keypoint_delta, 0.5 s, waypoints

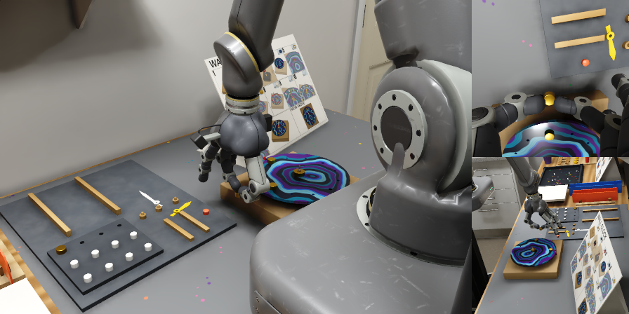R 4 443 741, -3 100 4, -53 -5 85, 10, tips 0 -19 158, 30 95 176, 0 15 160, -30 95 176. Base. Camera 529, 0 44 90, 100 1 0

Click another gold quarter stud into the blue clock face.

R635491531498500510504501490t500503498i500500500m500495498r500500500 B500500500
